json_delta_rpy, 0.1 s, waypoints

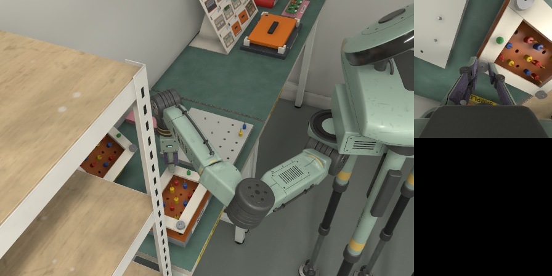R 688 3 80, 0 0 -100, -17 99 0, 22. Base. Camera 501 899 1094, 6 -71 -71, -100 -8 0

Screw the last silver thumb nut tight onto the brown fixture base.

{"arm": {"position": {"x": -0.3, "y": 0.0, "z": -0.9}, "rotation": {"roll": 0.0, "pitch": 0.0, "yaw": -28.5}, "grip": 0.10}, "base": {"forward": -0.1, "left": 0.6, "turn_left": 0.0}}
